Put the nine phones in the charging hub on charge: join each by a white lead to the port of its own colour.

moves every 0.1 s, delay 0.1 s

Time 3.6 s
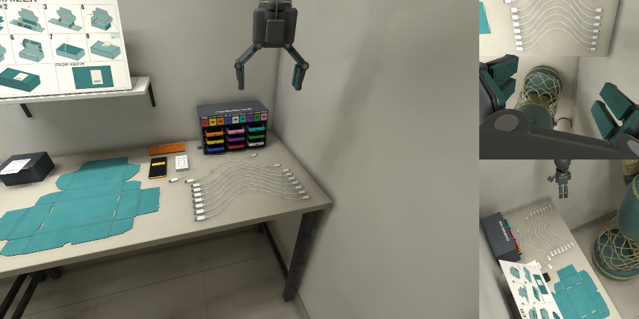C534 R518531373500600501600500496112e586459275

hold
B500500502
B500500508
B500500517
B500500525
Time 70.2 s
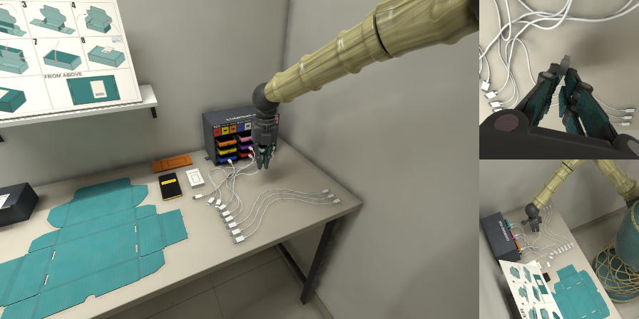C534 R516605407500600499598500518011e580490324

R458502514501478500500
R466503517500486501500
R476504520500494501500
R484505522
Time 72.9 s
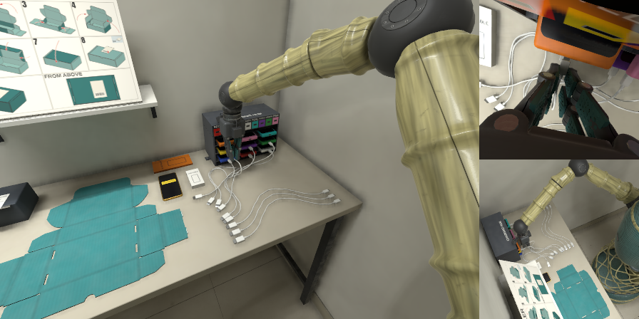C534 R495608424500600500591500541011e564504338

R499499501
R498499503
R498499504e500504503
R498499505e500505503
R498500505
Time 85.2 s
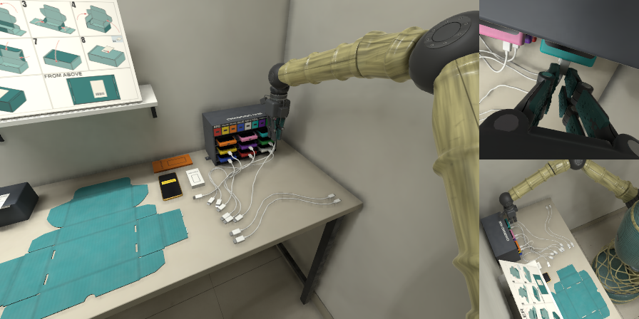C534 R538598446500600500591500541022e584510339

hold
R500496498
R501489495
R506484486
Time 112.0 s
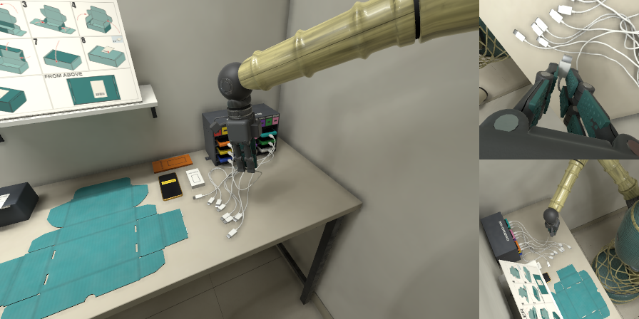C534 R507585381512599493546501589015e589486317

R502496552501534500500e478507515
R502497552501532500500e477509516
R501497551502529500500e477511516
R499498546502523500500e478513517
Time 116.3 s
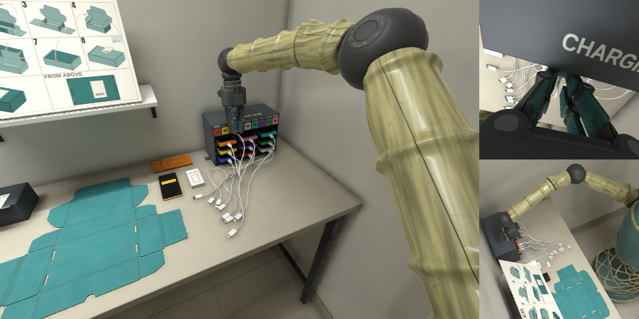C534 R498585435507599486591500541015e556509342

R500499500
hold
hold
R500499500501500500510
R500499500501500500507
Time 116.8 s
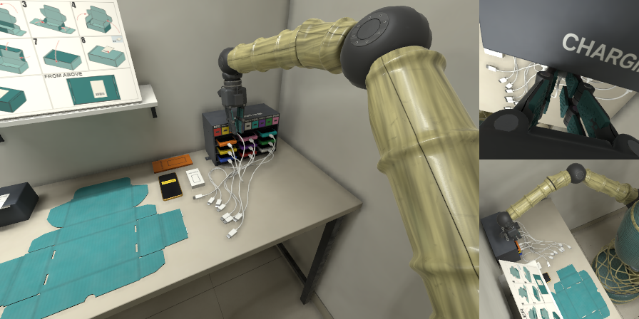C534 R498585435506599487591499541024e556509342

hold
hold
R501496497
R502488493
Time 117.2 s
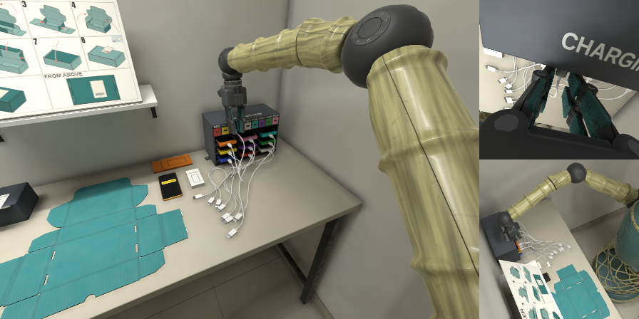C534 R498585434506599487591499541022e557508341

R506483484
R511485470e525476482
R512492458500496500500e532473478
R510499452499490500500
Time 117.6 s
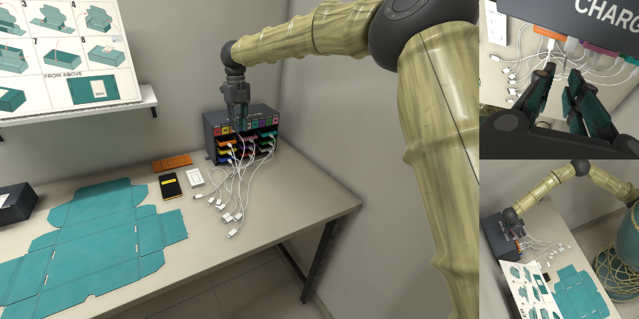C534 R502579420507599488589499545022e566498333

R504505449499481500500
R499511447499470500500e527484482
R498513447498464500510e526490486
R498513450498462500500e524494489
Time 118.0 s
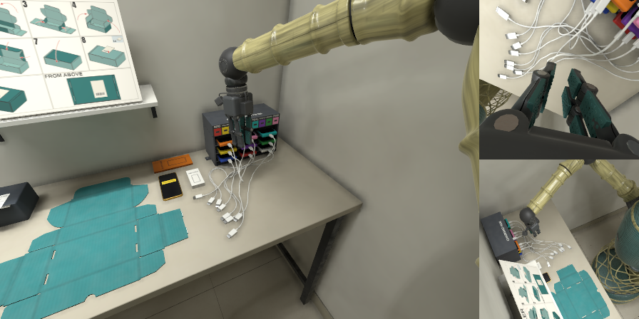C534 R503583400511599491566499575022e578490325

R497513453499461500500e523496491
R497512455499460499500e521498492
R497512456499460499500e520500494
R497513457499461500500e520502495
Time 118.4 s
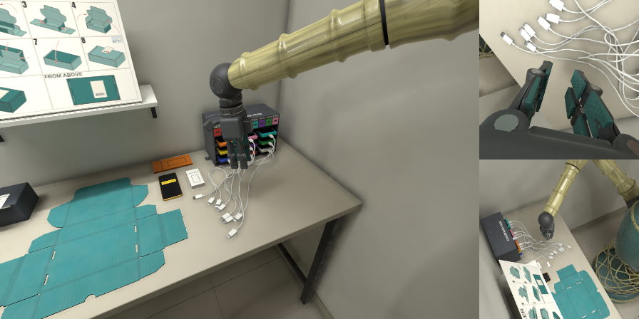C534 R501590377516599500503499600032e587488321

R497513456499462500500e520503495
R497515455499462500500e518504497
R497521457499462500500e516507501
R497530461499464499500e512512506
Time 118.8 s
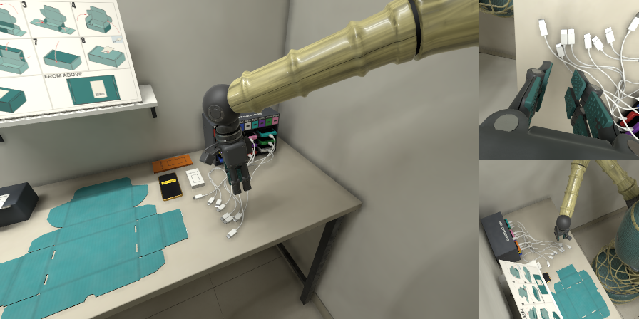C534 R500597360514599508453499588032e595490319

R498537472500471500500e506516512
R499541487500480500500e500518516
R500538496499489500500e496517517
R499530499e495513513
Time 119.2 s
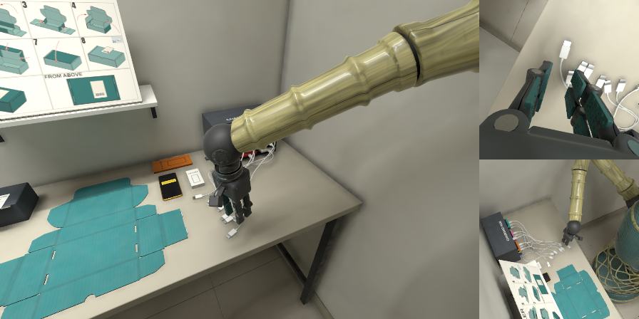C534 R500615352512599512427500568032e595497325

R499517500
hold
hold
R500500500
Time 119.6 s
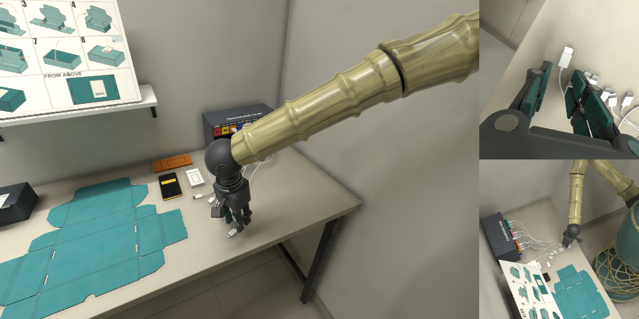C534 R500618352511599512427500568032e594498327

hold
hold
R499506499500501500491
R498513498
R498515498500501500500
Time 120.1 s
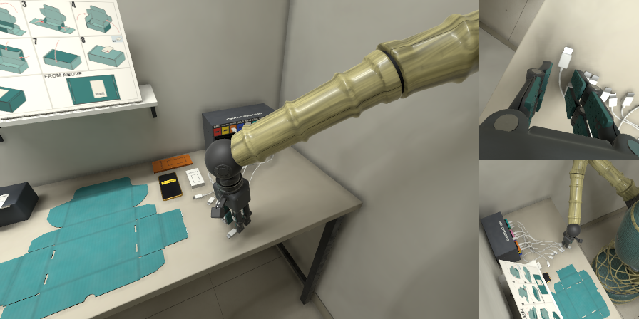C534 R499620352511599512427500569025e592499329

R499512499
R500507500
R500502500
hold
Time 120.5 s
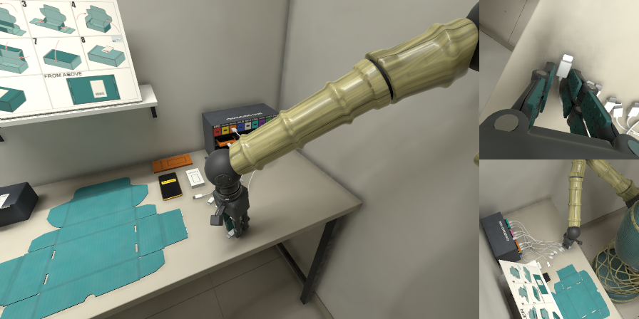C534 R499624352512599512428500569023e591500330

R500499499500500500477
hold
R500500500
hold
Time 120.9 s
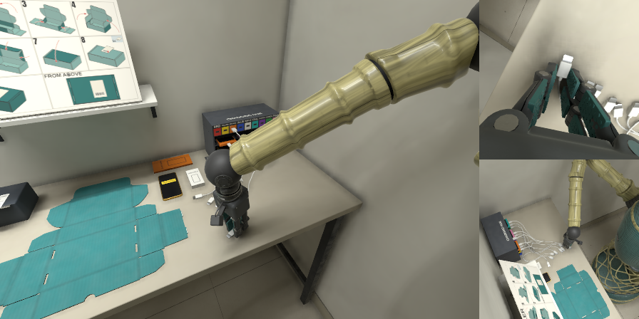C534 R499624352511599512428500569015e591500330

hold
hold
R503493505e507500499
R506485510e512499495
R509478515500503500500e515495491
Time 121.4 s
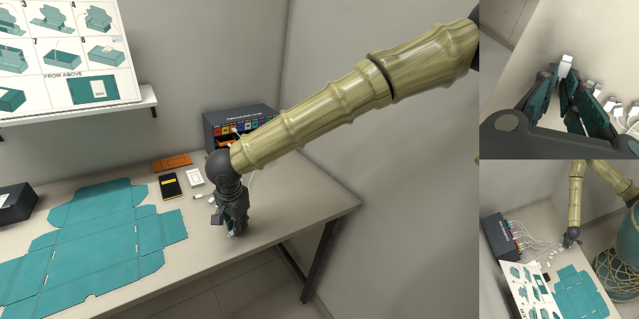C534 R500622353512599512428500569015e594500329

R511473518500507500500e515493488
R514467521500514500500e514490485
R516463524500520500500e512488484
R517460526500524500500e509487484
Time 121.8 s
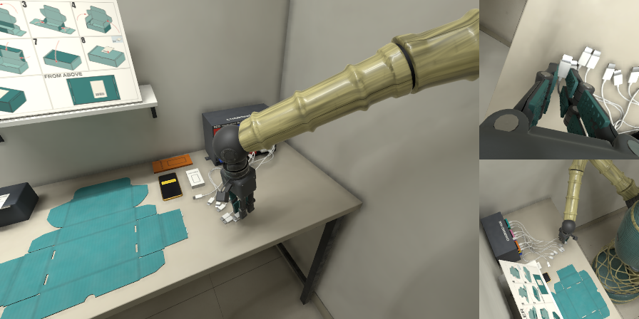C534 R507607363513599509443500582015e601496323

R517459527500527499500e506486485
R519461530500529499500e503488486
R521466533500531500500e501490489
R524475537500533500500e499494494
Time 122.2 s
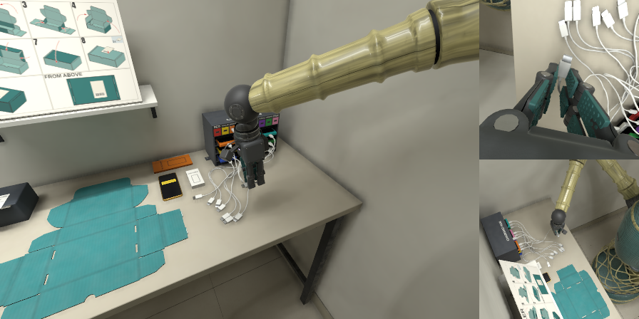C534 R514592375515599503478500598015e603491317

R526484541501533500500e497498500
R528491544501533500500e496501504
R529495544501534500500e495504507
R529497544501533499500e494506509
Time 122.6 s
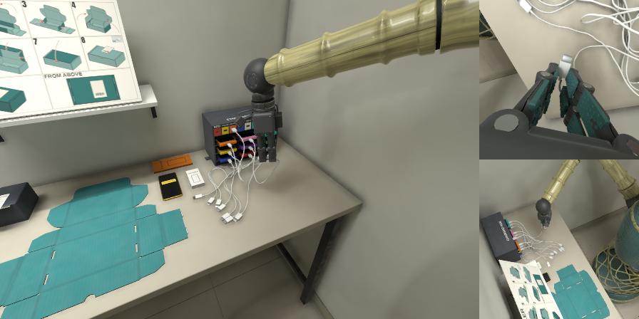C534 R526585393514599495529501596015e602492318

R528498544501532499500e492508511
R528498544501531500500e492509512
R528497544501529500500e492510513
R528497544501526500500e492513515
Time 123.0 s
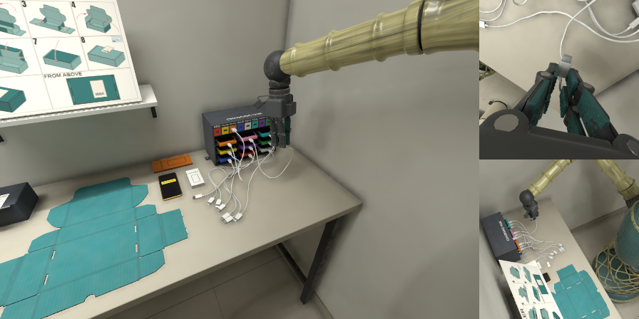C534 R541583415509599489575501566015e599496324

R527498544501523499500e490515517
R521499542501518499500e488517519
R514500539501512500500
R506502536
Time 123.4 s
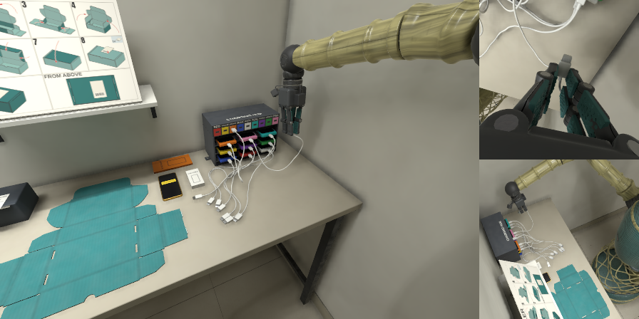C534 R550583431506599487590501544015e593504332

R498504532501501499500
R492505527
R489504523
R489504520
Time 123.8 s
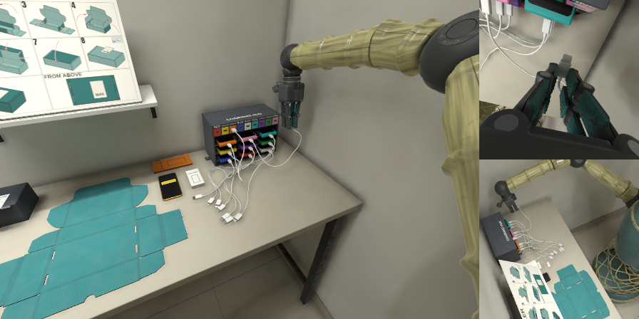C534 R549584446506599487591500541015e584512340

R491504516
R495502509
hold
hold
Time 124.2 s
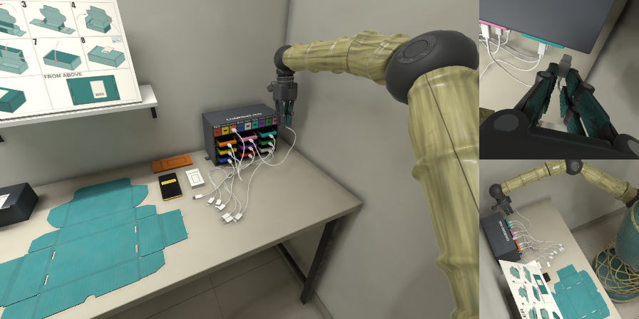C534 R546585451506599487591500541015e579516344

hold
hold
hold
R496500501
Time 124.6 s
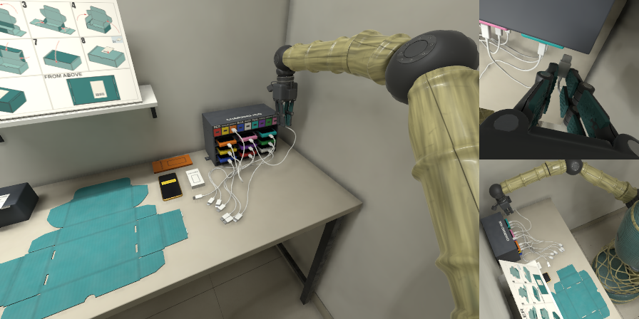C534 R546585450506599487591500541015e579516344

R493500503499500500500
R494500505
R497500505
hold
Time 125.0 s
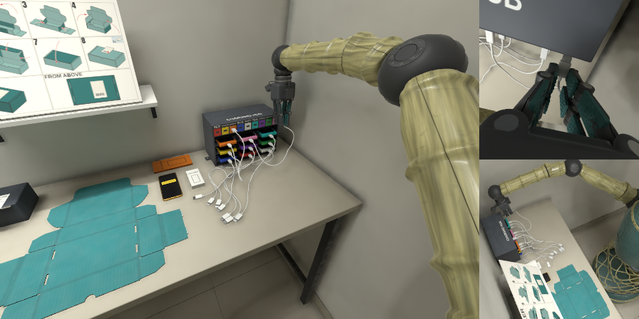C534 R544585452506599486591500541015e576519345

hold
R499500500
hold
hold
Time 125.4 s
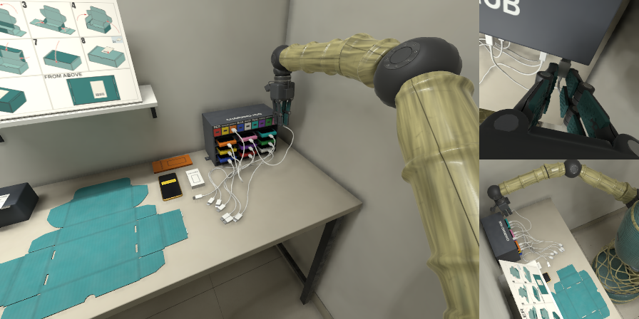C534 R544586453506599487591500541015e576519346

hold
R499499501
R498499503
R497499505
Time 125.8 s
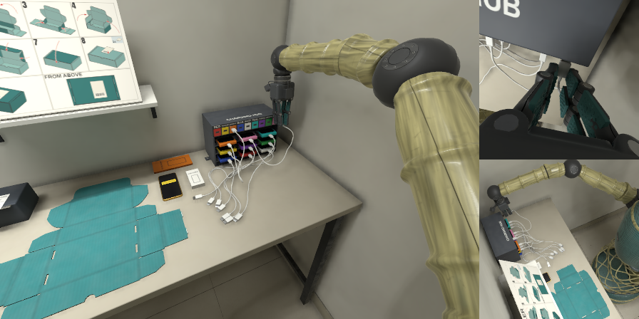C534 R544585453506599487591500541015e575519346

R497499505
R497499506501500500500
R496500507
R496500508503500501500
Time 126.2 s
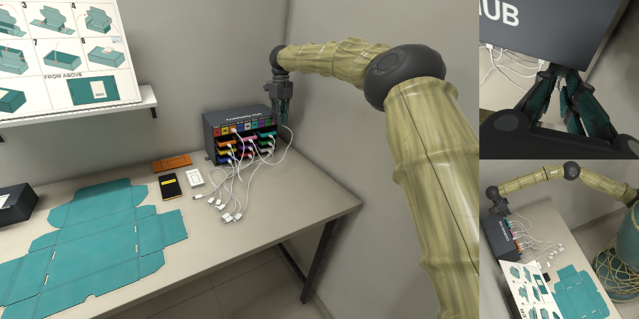C534 R543585455506599485591500541015e572522348

R495500509
R496500508503500501500
hold
hold
